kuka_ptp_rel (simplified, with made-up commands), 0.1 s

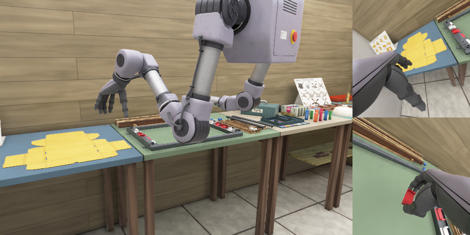R joints 14 4 78 -26 -65 50, 548 -374 88, 2 -3 -100, 71 -71 4, 40, tips 14 19 124, 23 74 125, 5 74 125, -12 43 56, -28 40 51. L joints 1 11 133 9 -96 8, 430 300 255, 0 0 -100, -100 0 0, 96, tips 15 12 123, 26 -105 124, 5 -106 125, -16 -106 122, -40 -102 103. Torso joints 731. Base. Camera -396 899 462, 64 -74 -22, -75 -66 0

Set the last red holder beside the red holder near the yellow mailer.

R: PTP_REL {A1 0.13, A2 0.04, A3 -0.12, A4 0.02, A5 0.03, A6 0.00}
R: GRIP(25.0)
L: PTP_REL {A1 0.12, A2 -0.11, A3 -0.08, A4 -0.07, A5 -0.01, A6 -0.08}
SET_base({forward 1.3, left 10.9, turn_left 3.12})
